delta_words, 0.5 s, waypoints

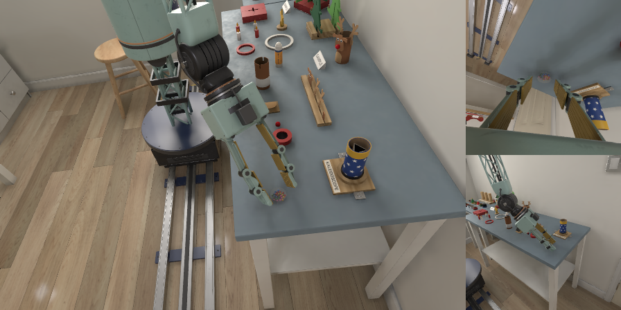R 22 590 396, 39 75 -53, 80 0 59, 64. Base. Camera 628, -10 75 65, 99 14 0

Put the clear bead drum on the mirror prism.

R down 1 close 27 B500500500
